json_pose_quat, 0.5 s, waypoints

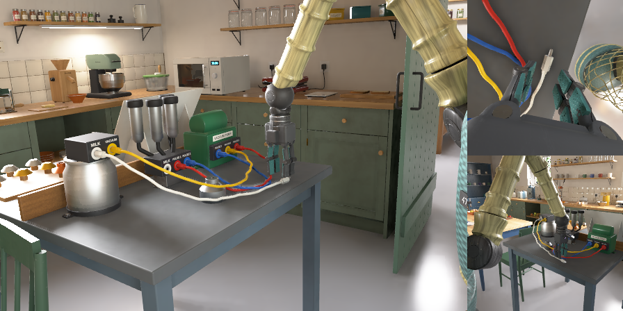R 507 -519 52, 0 0 -100, -74 67 1, 44. Camera 626 769 433, 2 -97 -25, -100 -1 -4
{"arm": {"position": [0.507, -0.519, 0.052], "rotation": [0.001, 0.405, -0.914, -0.003], "gripper": 0.044}}

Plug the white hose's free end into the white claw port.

{"arm": {"position": [0.507, -0.516, 0.027], "rotation": [-0.001, 0.401, -0.916, 0.001], "gripper": 0.027}}
